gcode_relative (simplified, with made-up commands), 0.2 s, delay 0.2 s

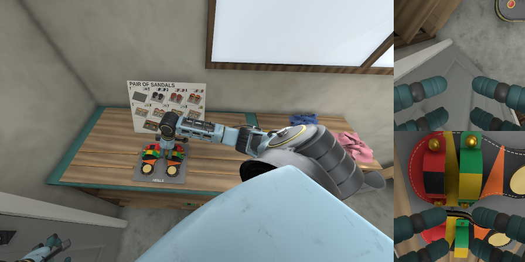R 476 -154 934, 14 17 -98, -77 63 0, 22, tips 19 -19 109, 19 19 109, -19 18 109, -19 -18 109. L 343 316 961, 17 0 -98, -98 0 -17, 22, tips 19 19 109, 19 -19 109, -19 -19 109, -19 19 109. Base. Head -40 53. Camera 110 -47 1564, 46 -39 -80, -64 -77 0

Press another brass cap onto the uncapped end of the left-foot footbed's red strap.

T1 G91 G1 X-13.0 Y-43.9 Z0.5 A-0.1 B0.0 C-12.6 S21.4
T2 G91 G1 X0.0 Y-0.3 Z0.1 A0.0 B0.0 C0.0 S21.3
